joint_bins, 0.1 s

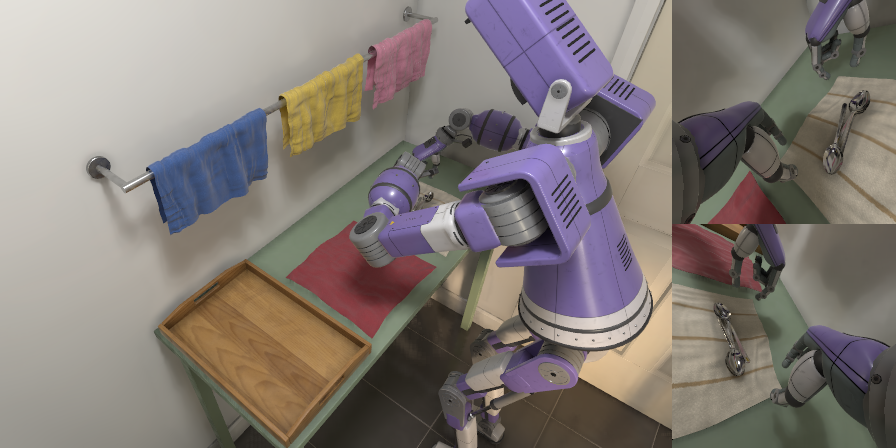R joints 34 44 -14 90 69 -66 -41, 479 -288 49, 0 0 -100, 68 73 0, 23, tips 15 21 124, 15 74 125, 6 44 74, -10 41 65. L joints 71 13 -79 93 27 -70 52, 466 -94 59, -6 2 -100, -89 45 6, 22, tips 15 -21 125, 15 -72 126, 6 -44 74, -10 -41 66. Torso joints 482. Base. Camera -116 832 972, 49 -55 -68, -76 -65 -2

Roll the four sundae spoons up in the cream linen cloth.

127 128 128 129 126 130 130 50 128 130 128 128 126 127 128 128 128 128 128 127 129 131 127 127 132 135 119 35 128 128 128 128 128 128 128 128 128 128 128 128 128 128 128 128
